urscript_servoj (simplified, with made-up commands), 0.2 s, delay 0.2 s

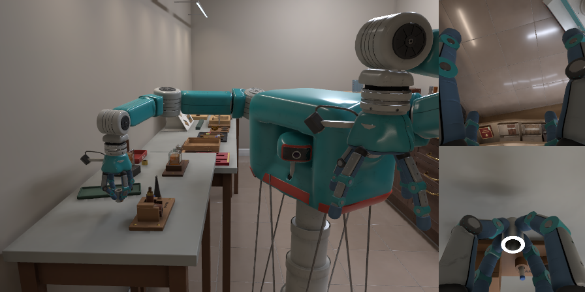R joints 89 39 -80 68 95 -85 -150, 570 -178 56, 0 -1 -100, -96 -28 0, 15, tips 0 -13 121, 14 0 121, 0 15 121, -14 0 121. L joints 137 106 -118 105 -68 101 -69, 350 491 246, 0 0 -100, 0 -100 0, 126, tips 0 73 123, 73 0 123, 0 -73 123, -73 0 123. Torso joints 421. Base. Camera 757 801 441, -45 -86 -24, -89 46 0
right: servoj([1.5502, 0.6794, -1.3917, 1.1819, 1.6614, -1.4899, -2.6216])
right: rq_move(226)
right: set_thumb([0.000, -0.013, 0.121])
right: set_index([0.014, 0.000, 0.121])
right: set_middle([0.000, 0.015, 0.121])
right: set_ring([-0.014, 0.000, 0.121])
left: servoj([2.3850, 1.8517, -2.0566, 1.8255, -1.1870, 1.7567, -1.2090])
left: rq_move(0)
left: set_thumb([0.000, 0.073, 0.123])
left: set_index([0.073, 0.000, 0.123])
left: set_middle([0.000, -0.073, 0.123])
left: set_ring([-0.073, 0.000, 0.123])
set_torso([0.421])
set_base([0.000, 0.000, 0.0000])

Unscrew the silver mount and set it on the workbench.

right: servoj([1.4970, 0.6551, -1.4197, 1.1710, 1.6273, -1.4277, -2.5248])
right: rq_move(255)
right: set_thumb([0.000, 0.020, 0.090])
right: set_index([-0.029, 0.000, 0.071])
right: set_middle([0.000, -0.029, 0.069])
right: set_ring([0.029, 0.000, 0.071])
left: servoj([2.3856, 1.8509, -2.0562, 1.8242, -1.1865, 1.7583, -1.2094])
set_base([0.000, 0.000, -0.0004])
